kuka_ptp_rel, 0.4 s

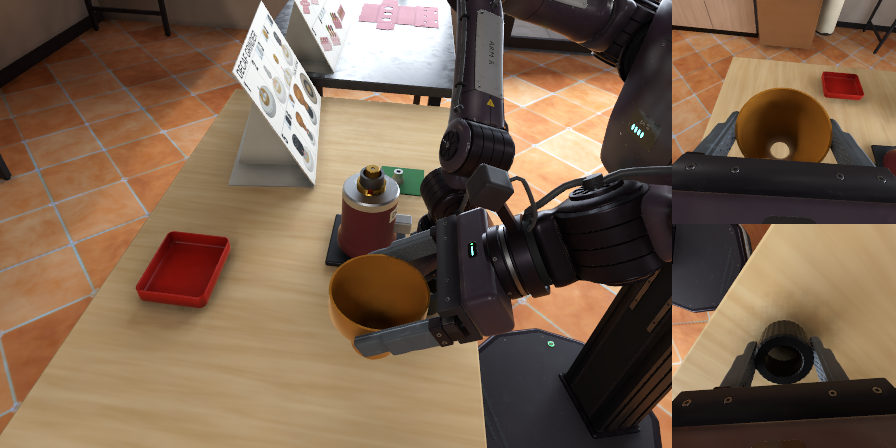R joints 110 1 -124 92 -56 19 -118, 453 25 26, 0 0 -100, 88 47 0, 59. L joints 121 70 -108 118 -46 -14 -62, 604 229 284, 79 -25 -56, -29 -96 0, 94. Torso joints 661. Base. Camera 693 513 641, -12 -74 -67, -99 15 2

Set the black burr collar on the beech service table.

R: PTP_REL {A1 -0.42, A2 -0.08, A3 -0.31, A4 -0.28, A5 0.21, A6 -0.15, A7 -0.18}
R: GRIP(76.5)
L: PTP_REL {A1 -0.05, A2 -0.10, A3 -0.02, A4 -0.15, A5 0.05, A6 0.04, A7 -0.03}
L: GRIP(88.3)
